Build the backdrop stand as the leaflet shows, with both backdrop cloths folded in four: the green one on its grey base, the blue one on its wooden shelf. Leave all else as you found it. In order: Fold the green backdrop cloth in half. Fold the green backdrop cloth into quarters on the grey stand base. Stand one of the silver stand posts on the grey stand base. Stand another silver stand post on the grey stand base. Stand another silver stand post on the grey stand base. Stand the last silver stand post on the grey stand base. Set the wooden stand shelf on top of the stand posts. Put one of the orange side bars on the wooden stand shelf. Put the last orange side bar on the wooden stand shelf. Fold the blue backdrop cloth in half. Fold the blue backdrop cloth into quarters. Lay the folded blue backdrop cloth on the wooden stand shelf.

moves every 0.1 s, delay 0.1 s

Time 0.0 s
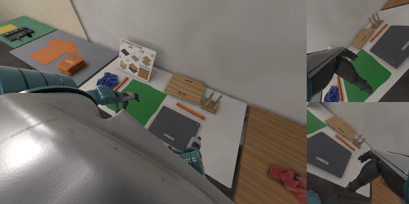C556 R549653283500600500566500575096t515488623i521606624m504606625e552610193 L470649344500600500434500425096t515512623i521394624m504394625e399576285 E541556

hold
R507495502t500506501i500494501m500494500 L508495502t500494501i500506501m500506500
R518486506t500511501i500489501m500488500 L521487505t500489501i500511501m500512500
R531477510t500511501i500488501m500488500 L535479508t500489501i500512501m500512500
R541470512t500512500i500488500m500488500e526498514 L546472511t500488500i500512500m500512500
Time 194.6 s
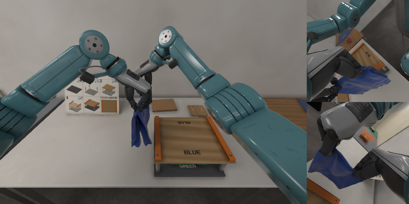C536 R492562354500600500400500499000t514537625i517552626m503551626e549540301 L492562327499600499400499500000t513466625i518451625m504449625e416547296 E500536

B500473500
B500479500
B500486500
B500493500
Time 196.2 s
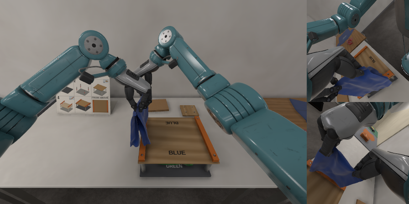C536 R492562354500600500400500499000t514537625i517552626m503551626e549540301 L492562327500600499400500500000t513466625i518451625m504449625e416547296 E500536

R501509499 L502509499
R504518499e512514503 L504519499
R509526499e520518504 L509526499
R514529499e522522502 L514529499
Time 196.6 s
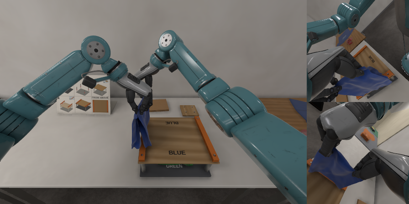C536 R493565354500600501400500500000t514537625i517552626m503551626e551543301 L493565327500600499400500500000t513466625i518451625m504449625e416549296 E500536

R520529499499500500500e523525499 L521529499501500500500
R526528499 L527528499
R532527500 L532527499
R535526501 L534526500
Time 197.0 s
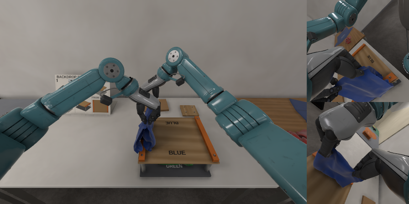C536 R501578353500600500400500500000t514537625i517552626m503551626e561554301 L501578327500600500400500500000t513466625i518451625m504449625e420556296 E500536

R535527500 L535527500
R535527500 L535527500
R535526500 L535526500
R535526500 L535526500
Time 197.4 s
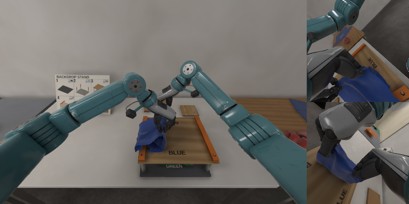C536 R516589354500600500400500500000t514537625i517552626m503551626e573563299 L516590327500600500400500500000t513466625i518451625m504449625e431561298 E500536

R535527500 L535526500
R535527500 L535526500
R535526500 L534526500
R533524500 L533525499e529500498
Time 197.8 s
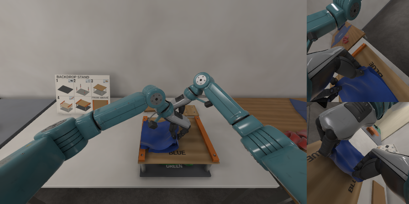C536 R531601354500600500400500499000t514537625i517552626m503551626e582570295 L531601327500600500400500500000t513466625i518451625m504449625e445565298 E500536

R530522500 L530522499e526492500
R526518500 L525517500e523489501
R519514500 L519513501e519493499
R513509500 L513509501e514496499
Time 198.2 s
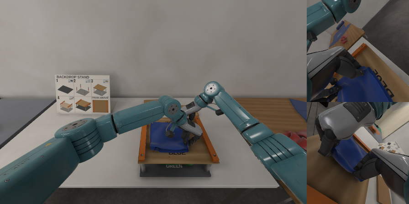C536 R544610354500600500400500500000t514537625i517552626m503551626e588573291 L544610327500600500400500500000t513466625i518451625m504449625e457563297 E500536

R507504500 L507504500
hold
R500500500
L499501500
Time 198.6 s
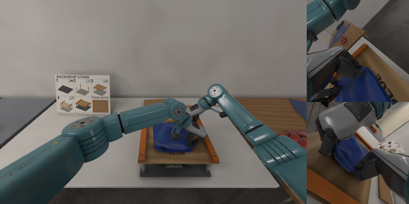C536 R548613354500600500400500499000t514537625i517552626m503551626e590574290 L548613327500600500400500500000t513466625i518451625m504449625e460562297 E500536

hold
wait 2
Rt503520493i502486495m501495497 Lt503479493i502510496m500504498
Rt502507497i503497499m501504499 Lt502491496i502499499m500495499
Rt501493499i502512500m501512500 Lt502505499i502486501m500488500
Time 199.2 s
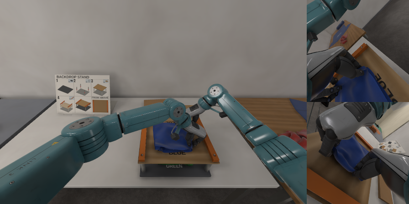C536 R548613354500600500400500499000t514537625i518552626m504551626e590574290 L548613327500600500400500500000t514465625i519451625m504449625e460562297 E500536

Rt501489499i502517500m500512499 Lt501511500i500483501m500488500
Rt500487499i501519498m500514500 Lt501513500i501482500m500486500
Rt500492500i501510499m500508500 Lt500508500i501491499m500492500
Lt500503500i500497499
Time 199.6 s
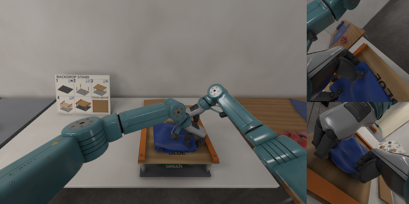C536 R548613354500600500400500500022t515528624i521565625m504564625e590574290 L548613327500600500400500500022t515472625i521434626m504436625e460562297 E500536

hold
Ri500499500
hold
R502500500 L503499500
R507499500 L507498500
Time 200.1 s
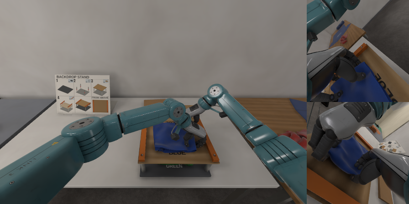C536 R548613354500600500400500499029t515525624i521568625m504568625e590574290 L548613327500600500400500500029t515475624i521431625m504431625e460562297 E500536

R511496500 L511496500e512490500
R514492500 L514493500e515487499
R513486500 L512487500t500499500e513487500
R510478500500501500500 L507478500500499501500
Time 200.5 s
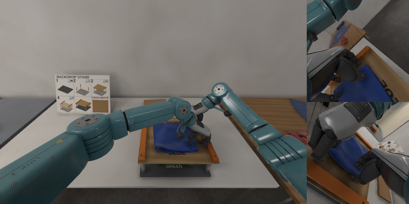C536 R553610354500600500400500500029t515525624i521568625m504569625e592573290 L553610327500600500400500500029t515475625i521431625m504431625e465559296 E500536

R507473497500503500500 L494473500500497501500
R506473493500506500500 L479474499500493500500
R507480488500511500500 L463480499500489500500
R509487485500515500500e526505482 L451486498499486500500
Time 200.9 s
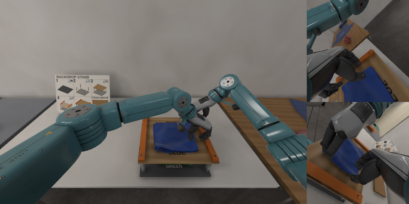C536 R556599352500600500400500506029t515525624i521568625m504569625e596570289 L548600327500600500400500492028t516474625i521431625m504431625e460553299 E500536

R511491483500516500500 L444490497499484500500
R512492482500516500500 L441491497500483500500
R512492482500517500500 L440492497500483500500
R512492482499517501500 L440492497499483500500
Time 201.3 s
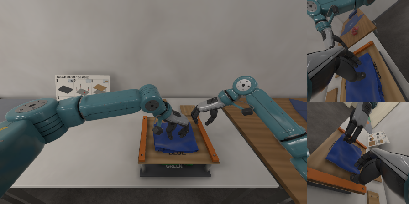C536 R561596344501600501405500530029t515525624i521568625m504569625e607573280 L524595325500600501405500469028t516474625i521431625m504431625e434550300 E500536

R512492482499517501500 L441492498499483500500
R513492483500517500500 L441492498499483500500
R512492482500517500500 L441492498499483501500
R512492482500517500500 L440492497499483501500
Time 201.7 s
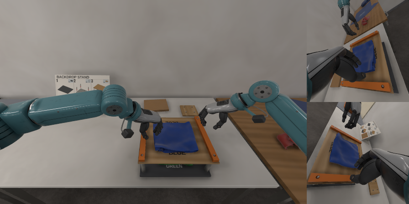C536 R566592337500600501416500554029t515525624i521568625m504569625e617574270 L499592324501600500416501446028t516474625i521431625m504431625e410548293 E500536

R512492482500517500500 L440492498500483501500
R512491482500517500500 L441492498500483501500
R511492482499516501500 L441492498499483501500
R512492483499516501500 L442492497499483500500
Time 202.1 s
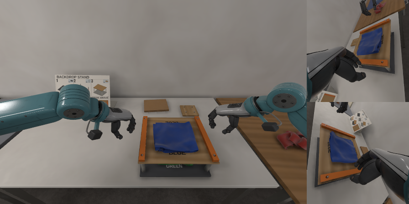C536 R571588329500600501432500573029t515525624i521568625m504569625e625572261 L473588323500600500432500426028t516474625i521431625m504431625e391547280 E500536

R511493485500515500500 L448493497500485500500
R509494487500513500500 L457494498500488501500e479492469
R506496491499508500500 L472496499499492501500
L488498500
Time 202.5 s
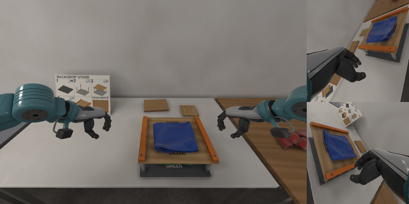C536 R575585323500600501448499586029t515525624i521568625m504569625e630568253 L453585322500600500449500414028t516474625i521431625m504431625e379544264 E500536

R501500500500501500500 L497500501
hold
hold
L501500500500499500500
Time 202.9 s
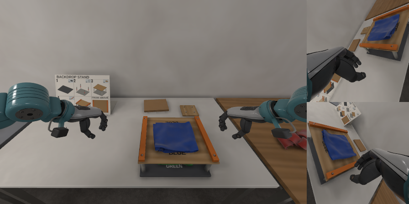C536 R576585322500600501450499587029t515525624i521568625m504569625e631567252 L451585322500600500450500413028t516474625i521431625m504431625e377543261 E500536

hold
L500500500
hold
hold
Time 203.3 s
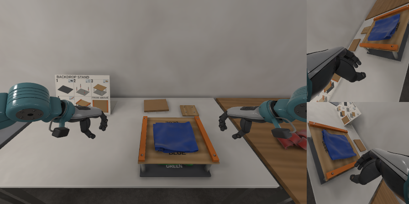C536 R576585322500600500450500587029t515525624i521568625m504569625e631567252 L451585322500600500451500413028t516474625i521431625m504431625e377543262 E500536

hold
hold
hold
hold
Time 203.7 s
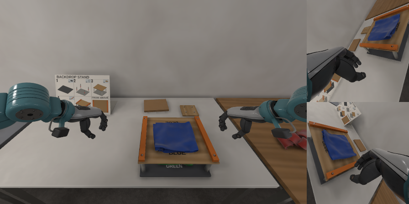C536 R576585322500600500450499587029t515525624i521568625m504569625e631567252 L451585322500600500451500413028t516474625i521431625m504431625e377543262 E500536

hold
hold
hold
hold
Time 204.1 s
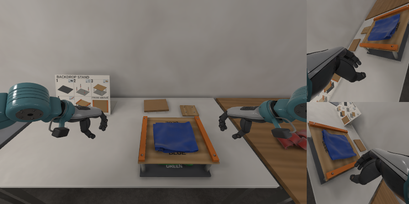C536 R576585322500600500450499587029t515525624i521568625m504569625e631567252 L451585322500600500451500413028t516474625i521431625m504431625e377543262 E500536

done
